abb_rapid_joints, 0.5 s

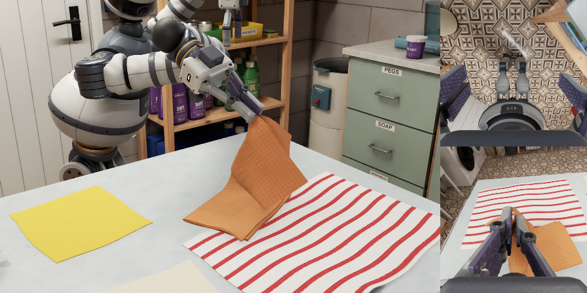R joints 116 -10 -114 111 131 -86 -52, 457 -547 174, 74 -47 -49, -61 -78 -17, 3. L joints 157 7 84 76 -45 -102 71, 344 -8 196, 0 0 -100, 0 -100 0, 120. Torso joints 391. Camera 543 -1384 451, -15 91 -38, 99 16 -1
T_ROB_R: MoveAbsJ [116.4,-10.5,-114.2,111.3,130.7,-86.1,-52.0], vmax, fine, tool0;
T_ROB_R: g_MoveTo 3.4;
T_ROB_L: MoveAbsJ [156.9,7.5,84.4,75.7,-44.9,-101.8,70.9], vmax, fine, tool0;
T_ROB_L: g_MoveTo 120.0;
Set_torso [391.2];

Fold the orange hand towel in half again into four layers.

T_ROB_R: MoveAbsJ [116.4,-9.8,-112.9,110.8,130.7,-84.5,-49.6], vmax, fine, tool0;
T_ROB_R: g_MoveTo 0.0;
T_ROB_L: MoveAbsJ [156.9,7.4,84.4,75.7,-44.9,-101.8,70.9], vmax, fine, tool0;
